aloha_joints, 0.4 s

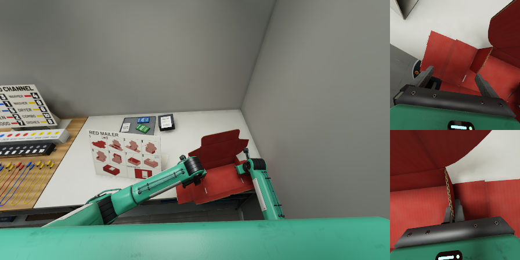R joints -3 9 0 93 16 -69 -17, 512 -290 18, 35 11 -93, 29 -96 0, 2. L joints 25 15 -67 100 24 -95 93, 414 -3 92, 10 0 -100, 43 -90 4, 105. Torso joints 914. Base. Head -2 49. Camera 126 -1 852, 65 -2 -76, -3 -100 0
[0.445, 0.256, -1.163, 1.747, 0.421, -1.652, 1.620, 0.95, -0.053, 0.166, -0.005, 1.629, 0.280, -1.211, -0.299, 0.02, 0.914, 0.000, 0.000, 0.000, -0.027, 0.860]

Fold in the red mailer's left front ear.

[0.360, 0.225, -1.071, 1.834, 0.425, -1.793, 1.860, 0.88, -0.044, 0.160, -0.013, 1.584, 0.266, -1.186, -0.302, 0.00, 0.913, 0.000, 0.000, 0.000, -0.025, 0.860]
